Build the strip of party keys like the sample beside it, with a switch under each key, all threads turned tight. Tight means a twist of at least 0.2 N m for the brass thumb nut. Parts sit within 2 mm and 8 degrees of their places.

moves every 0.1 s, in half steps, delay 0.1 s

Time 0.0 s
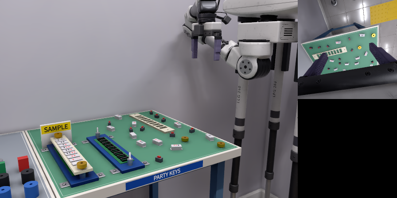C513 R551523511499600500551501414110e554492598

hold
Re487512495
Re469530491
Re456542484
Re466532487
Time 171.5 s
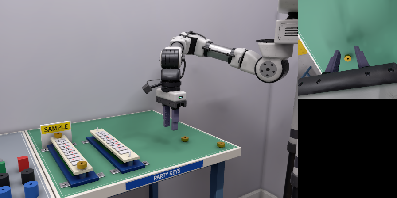C513 R518579478499600499444500583037e543510564

R557520520500444500500
R540524514500456500500
R523524507501468498500
R512522504501478498500
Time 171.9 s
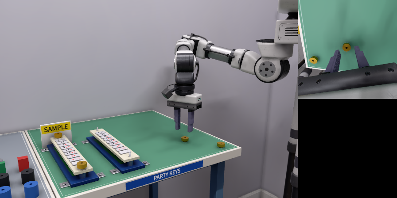C513 R529583481500600500417500556037e546513570

R504516502500488500500
R500508500500494500500
R500502500
hold
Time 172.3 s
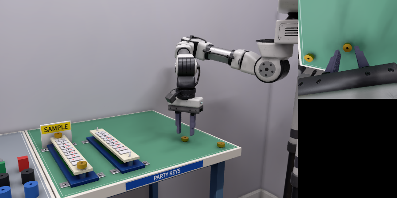C513 R529586482500600500413500549037e546515570

hold
R498500499500510500500
R498502499500518500500
R498508499500520500500
R498512499500516500500
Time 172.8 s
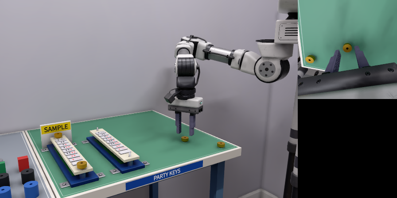C513 R529586482500600500416500554037e546514570

R499516497500510500500
R501520498
R500518500
R500512500
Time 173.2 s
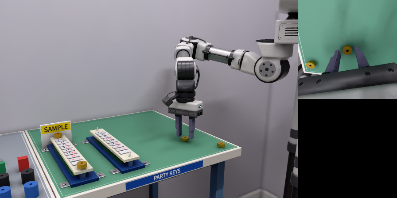C513 R529589481500600500421500561037e545516569

hold
hold
R500500500500500500492
hold
hold
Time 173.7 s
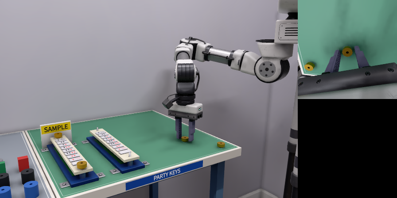C513 R529591481500600500420500561037e545516569

hold
R500500500500500500492
hold
R500500500500500500492
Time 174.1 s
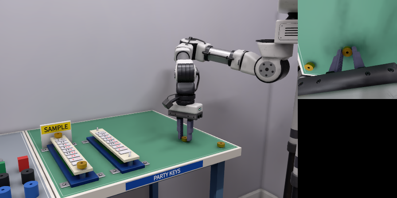C513 R529591481500600500420500561024e545516569

hold
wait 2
R500482500500496500500
R499464502500490500500
R495448502500476500500
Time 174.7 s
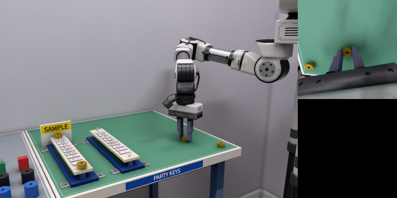C513 R529590481500600500420500560024e545516569

R486442502500458500500
R463438501500440500500
R442442504498430499500
R423460505498426499500
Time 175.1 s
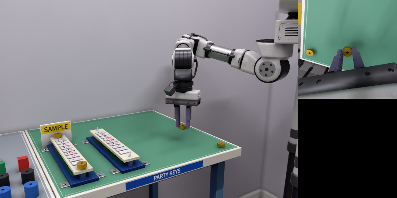C513 R525578482500600500406500535024e546512569

R414480505497426501500
R408492504499424502500
R406498503499424502500
R408502504499424502500
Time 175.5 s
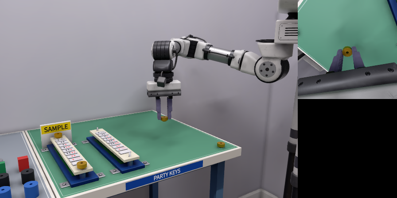C513 R508572483501600500402501483024e543515566

R408504504497424501500
R407502506497424501500
R405502505499424502500
R405502505498424504500
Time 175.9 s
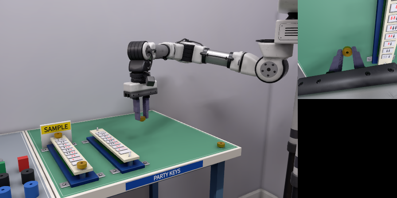C513 R489572484501600500425501434024e538519559

R408504504498426504500
R408504504499426502500
R408504504499426502500
R415504504499432502500
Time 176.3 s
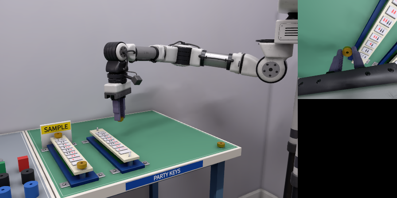C513 R469572485501600500469500405024e533522549

R427506503499440502500
R443508502499452502500
R459512501499464502500
R475514501499480502500
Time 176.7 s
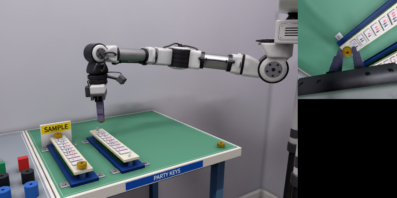C513 R454573486501600500512500401024e529523535

R489514499499490502500
R498508499
hold
hold
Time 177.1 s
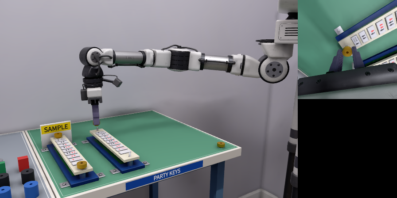C513 R451575486500600500522500402024e529525532

hold
R502506501
R501512503
R501512503
R500510500
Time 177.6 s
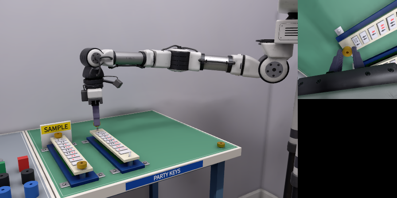C513 R451576487500600500522500402024e529525533

R500508500
R500508500
hold
hold
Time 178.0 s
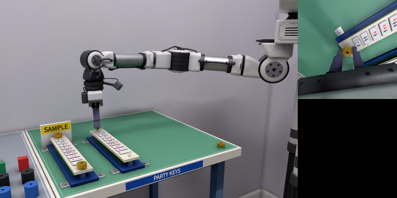C513 R451578487500600500522500402024e529526533

hold
R500502500500500500490
R500506500
R500508500
R500508500500508500500
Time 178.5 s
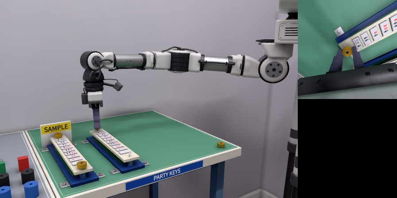C513 R451579487500600500522500402024e529527533

R499506502500548500500
R499506502503594499500
R499506502503618499500
R499506502504622497500
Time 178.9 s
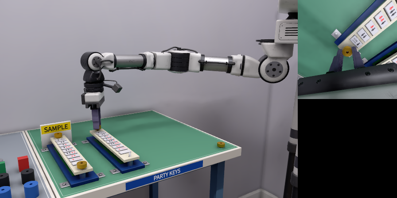C513 R451579487500600500489500401024e529527533

R499506502504622497500
R499506502505622498500
R499506502505622498500
R499506502504622497500
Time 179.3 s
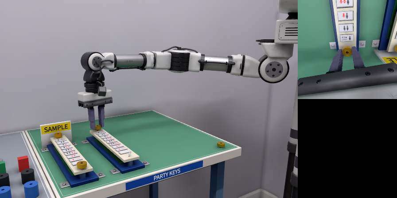C513 R451579487500600499417499444024e529526534

R499506502504622497500
R499506502504622497500
R499506502504622497500
R499506502504622497500
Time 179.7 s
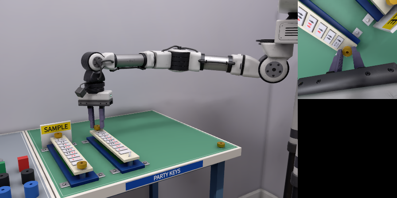C513 R451579487499600500404499526024e529526534

R499506502504622497500e497508496
R499506502504624497500
R499506502504624497500
R499506502504622497500
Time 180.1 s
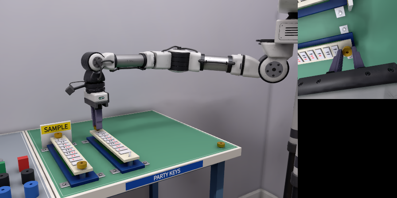C513 R451579487500600500458500591024e529526534

R499506502504622497500
R499506502504622497500
R499506502504622497500
R499506502505622498500
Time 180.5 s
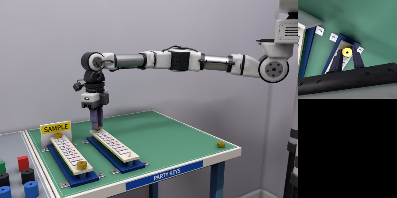C513 R451579487500600499542501591024e529526534

R499506502506622496500
R499506502505622496500
R499506502504622497500
R499504502504624497500
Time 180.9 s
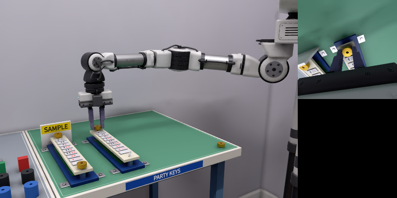C513 R451580487500600500596500527024e529525534

R499506502505624496500
R499506502505614496500
R500504500504574497500
R500504500501530498500
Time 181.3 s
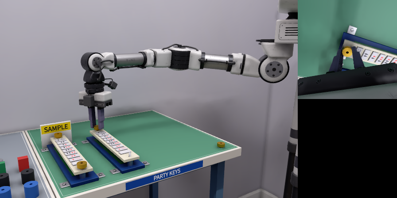C513 R451580487500600500584500445024e529524533

hold
hold
R500504500500500500510
R500502500500492500508
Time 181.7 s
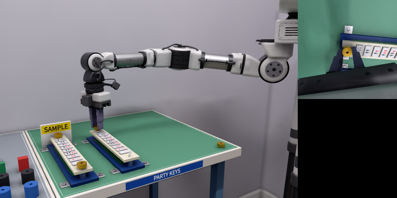C513 R451580487500600500576500435024e529524533

R499502502498452499500
R499502502497406501500
R500500500497382501500
R501498498497378501500
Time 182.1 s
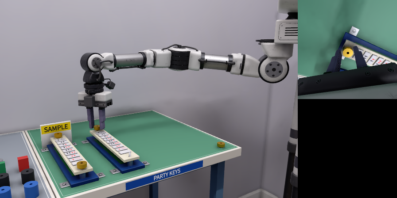C513 R451580487500600500596500473032e529524533

R501498498497376501500
R500500500496376503500
R499500502496378503500
R499500502497378501500
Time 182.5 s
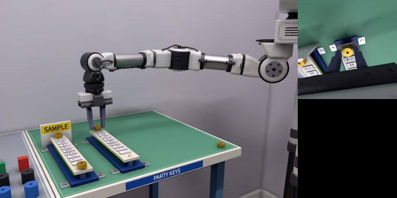C513 R451580487500600500582500558032e529524533

R500500500497376501500
R501500498496376503500
R500500500496378503500
R499500502497378501500
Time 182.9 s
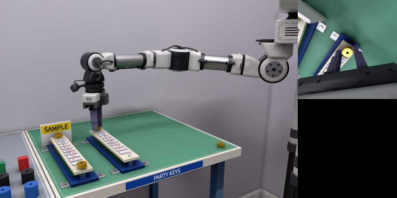C513 R451580487500600500507500600032e529525533

R500500500497376501500
R500500500496376503500
R500500500496376503500
R500500500497378501500
